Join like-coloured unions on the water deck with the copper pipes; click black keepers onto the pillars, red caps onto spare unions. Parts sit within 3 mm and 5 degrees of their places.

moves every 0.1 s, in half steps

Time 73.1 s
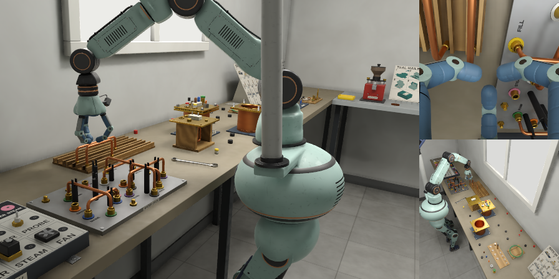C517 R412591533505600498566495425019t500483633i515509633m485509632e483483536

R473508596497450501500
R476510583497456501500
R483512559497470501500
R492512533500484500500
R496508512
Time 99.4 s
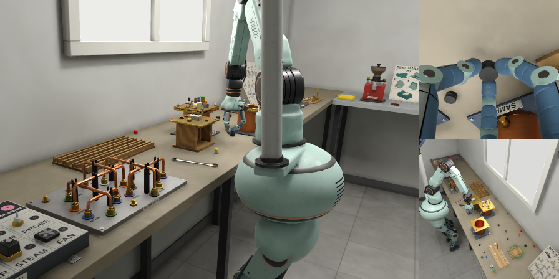C517 R528600633500600500400500497018t500482646i514508646m486508646e536466584

R483412476
R475406466500498500500
R469408457
R466414450497496501500
R461420444
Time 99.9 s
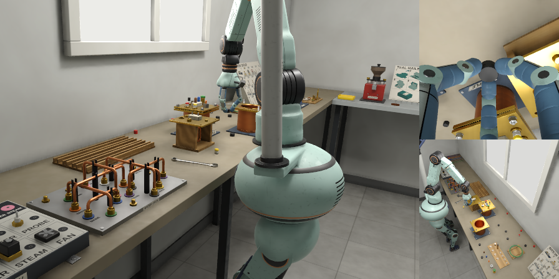C517 R521575622500600501400500495018t500482646i514508646m486508646e539454561

R456430438498496499500
R450452429500494500500m506496497
R447478422499494502500
R445508418497494501500
R445532418
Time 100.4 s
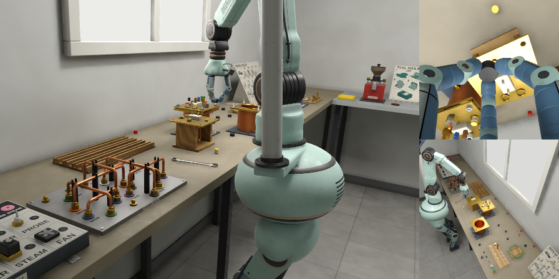C517 R507565602500600501400501490018t500482646i514508646m485507646e543450544

R442540419499496502500
R442534416499494502500
R439526412499494502500
R439520412499494502500
R438516411497494501500
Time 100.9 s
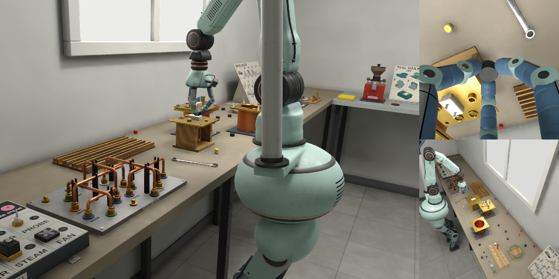C517 R491573579501600501401501485018t500482646i514508646m485507646e541450542

R439514409497494501500
R438512411499494502500
R438512411499494502500
R438514411499494502500
R438514411497494501500
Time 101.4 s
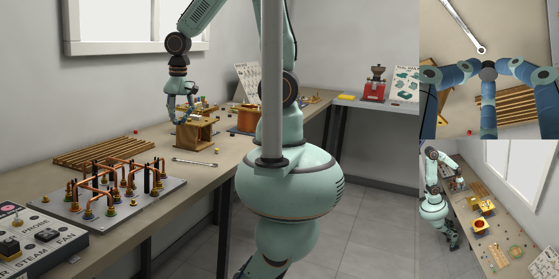C517 R475576555501600502402501480018t500482646i514508646m485507646e533451541

R438512411497494501500
R437514408499494502500
R437514408499494502500
R438514411496494502500
R438514411496494502500
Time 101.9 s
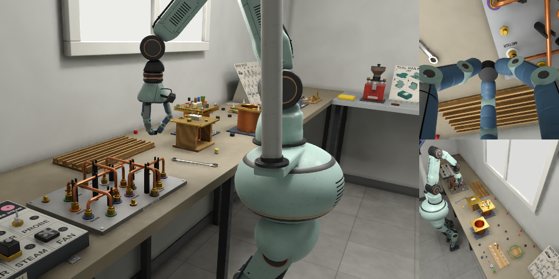C517 R458579530501600501403501475018t500482646i514508646m485507646e519456536

R436514410499494502500
R437514408500494500500
R439514409497494501500
R439514412497496501500
R439514412499496502500
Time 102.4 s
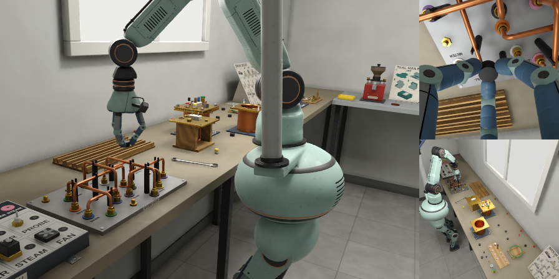C517 R442582506501600501405501470018t500482646i514508646m485507646e504464526

R438516411499494502500
R439520412499494502500
R439522412499494502500
R443522414499494502500
R449522423499494502500
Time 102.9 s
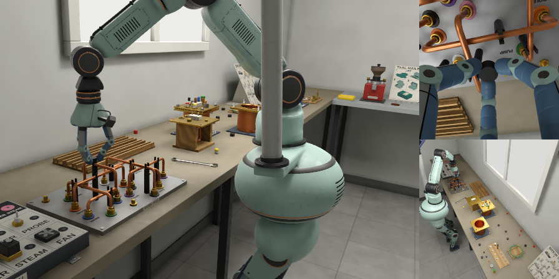C517 R426587484501600501406501465018t500482646i514508646m485507646e490478512

R455522435
R471524458497498501500
R485524480
R495514494
hold
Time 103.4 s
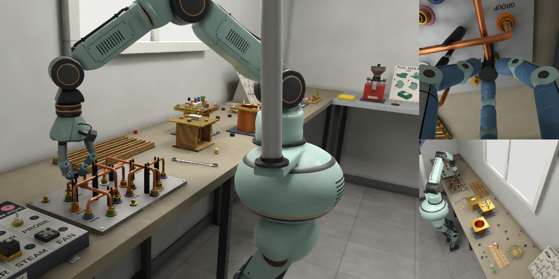C517 R418593471501600500407501463018t500482646i514508646m485507646e484487506

hold
hold
hold
R500500500
R501500498501500503500
R501504498
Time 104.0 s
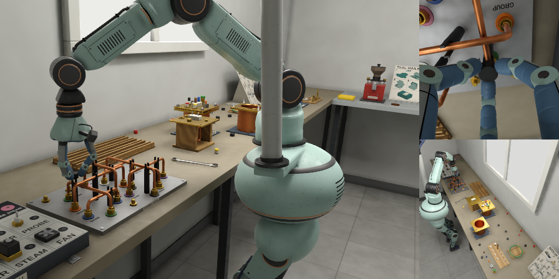C517 R418593471499600500407499463018t500482646i514508646m485507646e485487506

R500510500
R500514500
R500512500t500503499i494496496m507496496
hold
hold
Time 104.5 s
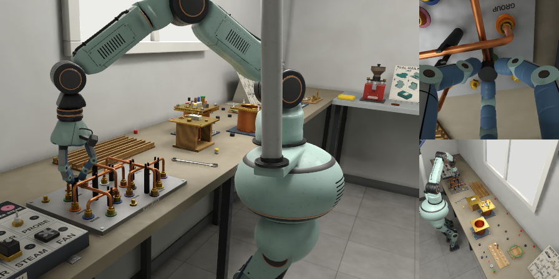C517 R418595471499600500407499463018t500482646i514507645m486507646e484488505

hold
Rt500502499i497499499m503498499
Rt500501500i500500501m500500501
Rt500498500i502501500m498501500
Rt500497500i502501500m498501500
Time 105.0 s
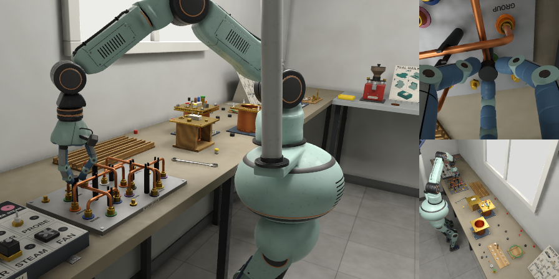C517 R418595471499600500407499463020t500481646i516508646m484508647e484488505

Rm498501499
Rt500499500
R500492500i502502500m498502500
R502474501498500499500
R502470501
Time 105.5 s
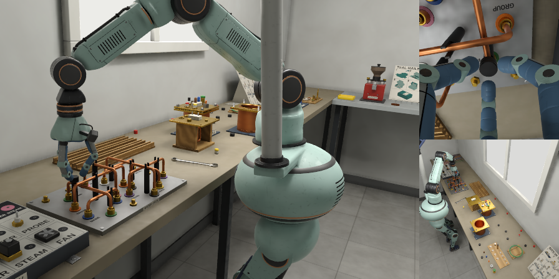C517 R418592471500600500407499463026t500479646i518510646m482510646e485487506

hold
Rt500499500i501501500m499501500
hold
hold
Rt500504500i497499500m504499500
Rm504498500
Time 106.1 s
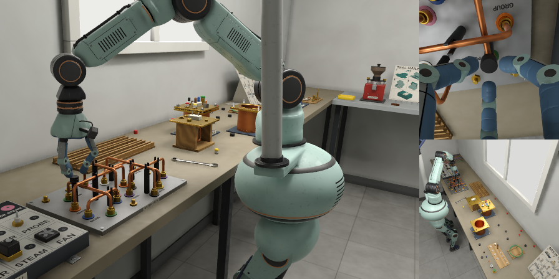C517 R418591471500600499407500463025t500480646i518510646m482510646e486486506

Rt500504500
Rt500504500i497498500m503498500
Rt500504500i497498500m503498500
Rt500504500m503498500
Rt500504500i497498500m504498500
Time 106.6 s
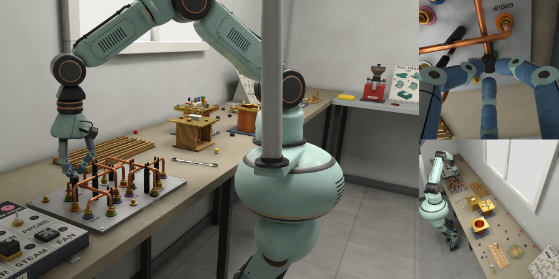C517 R418591471500600499407500463015t500485646i514508646m487508646e486486506

Rt500504500i497498500m504498500
Rt500504500i497498500m504498500
Rt500504500i496498500m504498500
Rt500504500m504498500
Rt500504500i496498500m504498500
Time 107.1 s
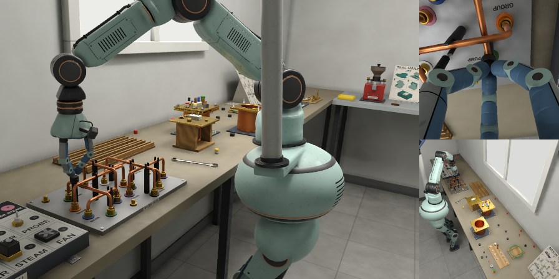C517 R418591471500600499407500463003t500492646i509505646m492505647e486486506

Rt500504500i496498500m504497500
Rt500504500i496498500m504497500
R500502500i496497500
R500510500t500504498i496498498m505497497
R500516500t500506497i494496497m507495496
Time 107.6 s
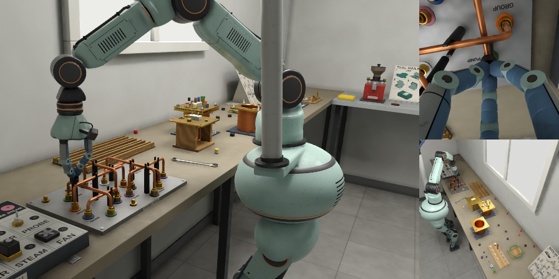C517 R418592471500600499407499463000t500493648i507504648m494504648e485486506

R502520501
R503530499t500516491i482490488m519489487
R503538499t500525484i471483476m530482475
R503542499t500529479i466480468m535479467
R501542498m534479468
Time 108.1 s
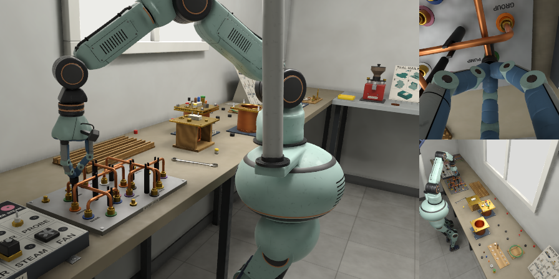C517 R419593472499600499407498463000t500495646i506504646m496504646e485486506

R501534498
R499520497
R499504497
R501490498i468481469
R501484498
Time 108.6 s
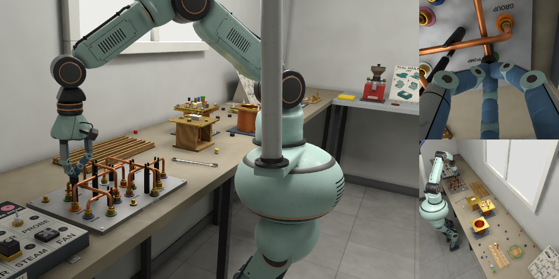C517 R419591471500600500407500463000t500495646i506504646m496504647e485486506

R500488500
hold
hold
hold
R504490508t500524483i471483474m530481472
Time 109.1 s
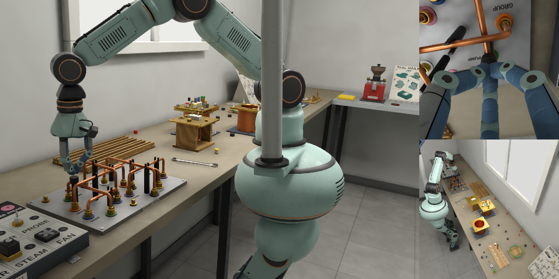C517 R419590471500600500407500463000t500495646i506504646m496504647e486485506

R511482522t500507493i487493489m512491488
R524482546t500486499i509505498m490505498
R537486569501502498500t500480500i517510500m482510500
R546488585t500481501i516510502
R550494593500502500500t500489501
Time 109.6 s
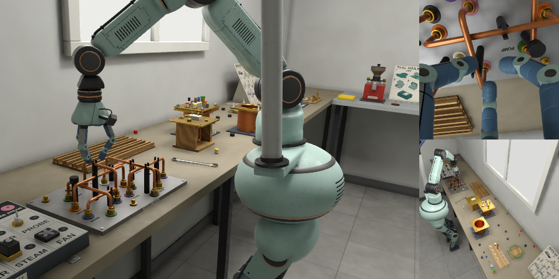C517 R428586488500600500407500464031t500475646i520512646m480512646e492475515

R552502597500504500500
R552510597
R550516593501502498500t500501500
R550518593501502498500i499500500m500499500
R551520596501504498500m501499500
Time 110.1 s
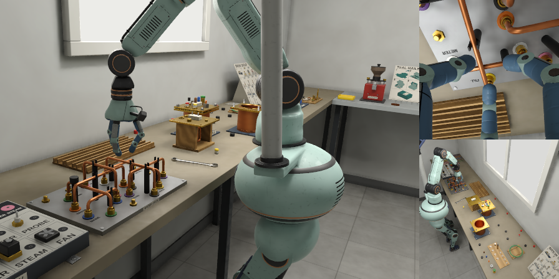C517 R442590515500600499406500466036t500475646i522513646m477513647e501466528

R552522597t500501501
R552526594503502499500
R550528593503502499500
R548530592501504498500
R548532592
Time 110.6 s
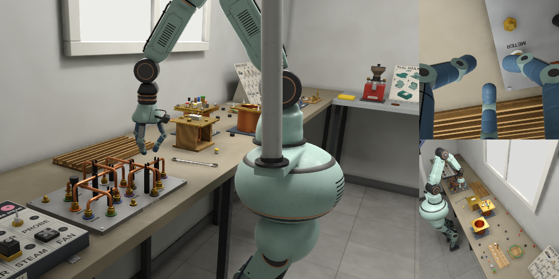C517 R455598541500600499405500469034t500475647i522513646m478513646e504463539

R548532592
R547530586503502499500
R540526572
R528520551
R513510526500502500500
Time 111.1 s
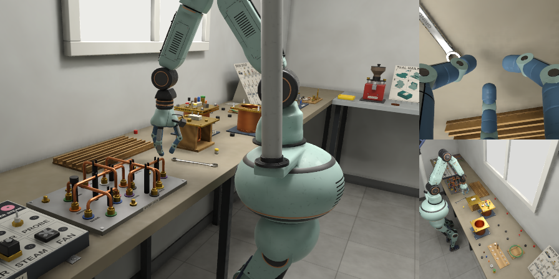C517 R466604560500600500405500470034t500475647i522513646m478513646e505465549

R505502511
hold
hold
R498500499 B500499500
B497495500
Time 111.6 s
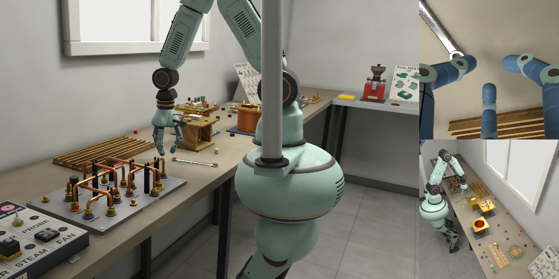C517 R466604560500600500404500471034t500475647i522513646m478513646e505465550

B493488500
R504500501 B489480500
B487473500
B485471500
B486473500
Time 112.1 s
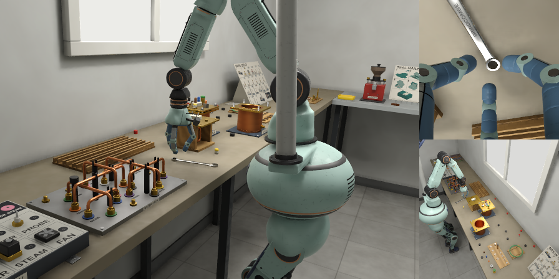C517 R477605568500600500404500471034t500475647i522513646m478513646e515465557

B488477500
B492484500
B496493500
hold
hold
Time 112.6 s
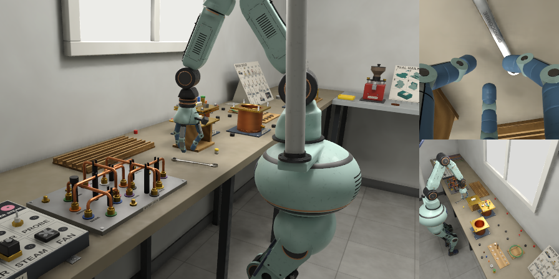C517 R483605572500600500404500471034t500475647i522513646m478513646e522465562

hold
hold
hold
hold
R505474511
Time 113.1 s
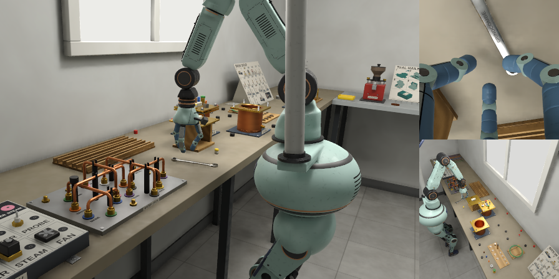C517 R483605572500600500404500471034t500475647i522513646m478513646e522465562

R511446522
R519426533
R522418539500502500500
R523414545
R524416550
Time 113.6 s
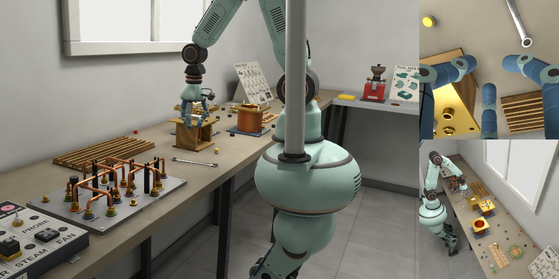C517 R489582582499600500404499472034t500475647i522513646m478513646e540456560

R529422557501502498500
R533432562
R535458568
R540484576500502500500
R541500584500504500500
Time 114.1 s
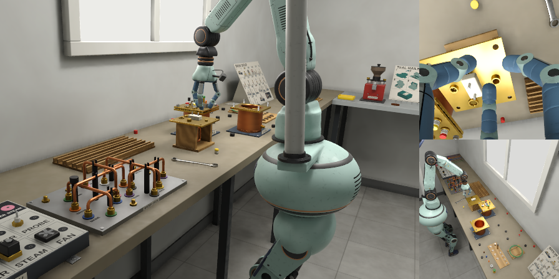C517 R499570601499600500404499473034t500475647i522513646m478513646e551452559

R546508588501504498500
R548506589
R547500591501502498500
R546504588
R546516588501502498500
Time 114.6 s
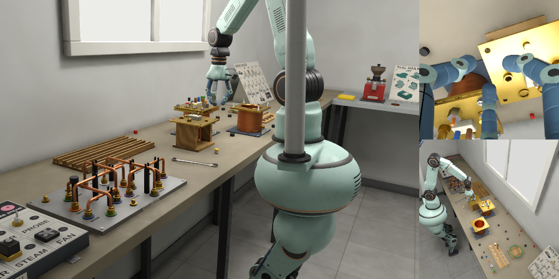C517 R512571625500600499403500475034t500475647i522513646m478513646e550454569

R543530586503504499500
R542542583
R540552576501502498500
R538562572501502498500
R535568568
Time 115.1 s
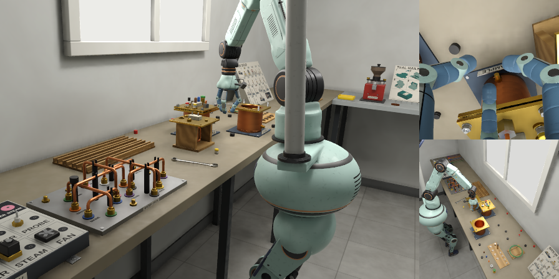C517 R523585647500600499403500478034t500475647i522513646m478513646e547462587

R533570564502502501500
R531570558
R528566551503502499500
R519552535
R511538520
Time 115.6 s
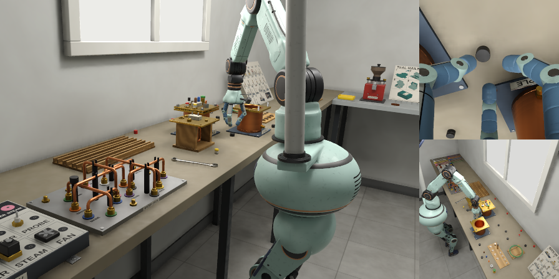C517 R530600660500600499402500479034t500475647i522513646m478513646e546474604

R503520509
hold
hold
hold
hold
R504516501
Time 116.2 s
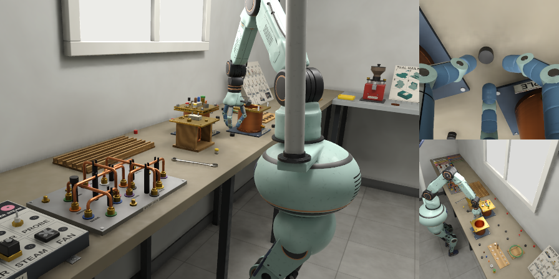C517 R531603661500600500402500479034t500475647i522513646m478513646e546475606

R508532503
R505538503
R502532501
R500528500
R500520500
